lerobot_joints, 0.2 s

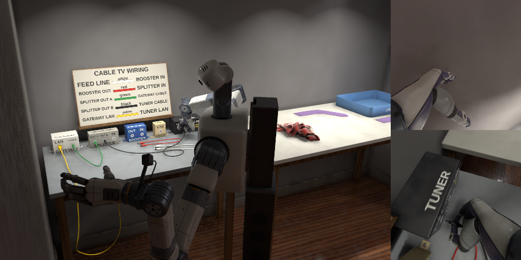R joints 65 101 -85 87 -106 65 -25, 362 -747 30, 61 -12 -78, -73 -46 -50, 2, tips 18 33 107, 19 55 108, 7 44 64, -10 43 57, -21 41 52. L joints 19 36 71 124 78 -90 69, 370 501 385, 75 -66 1, -66 -75 -9, 96, tips 15 12 123, 21 -106 124, 4 -106 125, -13 -107 122, -28 -104 102. Torso joints 588. Base. Camera -66 1326 849, 15 -92 -36, -99 -16 0
{"right_j1.pos": 65.2, "right_j2.pos": 101.3, "right_j3.pos": -84.7, "right_j4.pos": 86.7, "right_j5.pos": -106.5, "right_j6.pos": 64.5, "right_j7.pos": -24.8, "right_grip.pos": 2, "right_thumb_x.pos": 18.4, "right_thumb_y.pos": 32.5, "right_thumb_z.pos": 107.2, "right_index_x.pos": 18.7, "right_index_y.pos": 55.0, "right_index_z.pos": 108.4, "right_middle_x.pos": 6.9, "right_middle_y.pos": 44.3, "right_middle_z.pos": 63.8, "right_ring_x.pos": -10.0, "right_ring_y.pos": 43.0, "right_ring_z.pos": 57.2, "right_little_x.pos": -21.3, "right_little_y.pos": 40.9, "right_little_z.pos": 52.1, "left_j1.pos": 19.1, "left_j2.pos": 35.5, "left_j3.pos": 70.6, "left_j4.pos": 124.4, "left_j5.pos": 78.3, "left_j6.pos": -90.1, "left_j7.pos": 68.6, "left_grip.pos": 100, "left_thumb_x.pos": 15.0, "left_thumb_y.pos": 12.0, "left_thumb_z.pos": 123.1, "left_index_x.pos": 21.1, "left_index_y.pos": -105.6, "left_index_z.pos": 124.2, "left_middle_x.pos": 4.0, "left_middle_y.pos": -106.2, "left_middle_z.pos": 125.3, "left_ring_x.pos": -12.6, "left_ring_y.pos": -106.9, "left_ring_z.pos": 121.5, "left_little_x.pos": -28.2, "left_little_y.pos": -104.4, "left_little_z.pos": 102.2, "t1.pos": 588.4, "forward.pos": 0.0, "left.pos": 0.0, "turn_left.pos": 0.0}

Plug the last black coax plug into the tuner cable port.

{"right_j1.pos": 65.1, "right_j2.pos": 100.4, "right_j3.pos": -84.4, "right_j4.pos": 84.9, "right_j5.pos": -106.6, "right_j6.pos": 64.2, "right_j7.pos": -25.2, "right_grip.pos": 0, "right_thumb_x.pos": 18.2, "right_thumb_y.pos": 35.1, "right_thumb_z.pos": 104.9, "right_index_x.pos": 20.0, "right_index_y.pos": 49.0, "right_index_z.pos": 105.4, "right_middle_x.pos": 6.8, "right_middle_y.pos": 44.3, "right_middle_z.pos": 63.7, "right_ring_x.pos": -10.1, "right_ring_y.pos": 43.1, "right_ring_z.pos": 57.0, "right_little_x.pos": -20.8, "right_little_y.pos": 40.9, "right_little_z.pos": 52.3, "left_j1.pos": 19.1, "left_j2.pos": 35.5, "left_j3.pos": 70.5, "left_j4.pos": 124.4, "left_j5.pos": 78.2, "left_j6.pos": -90.1, "left_j7.pos": 68.6, "left_grip.pos": 100, "left_thumb_x.pos": 15.0, "left_thumb_y.pos": 11.9, "left_thumb_z.pos": 123.1, "left_index_x.pos": 21.1, "left_index_y.pos": -105.6, "left_index_z.pos": 124.2, "left_middle_x.pos": 4.0, "left_middle_y.pos": -106.2, "left_middle_z.pos": 125.3, "left_ring_x.pos": -12.6, "left_ring_y.pos": -106.9, "left_ring_z.pos": 121.5, "left_little_x.pos": -28.2, "left_little_y.pos": -104.4, "left_little_z.pos": 102.2, "t1.pos": 588.4, "forward.pos": 0.0, "left.pos": 0.0, "turn_left.pos": 0.0}
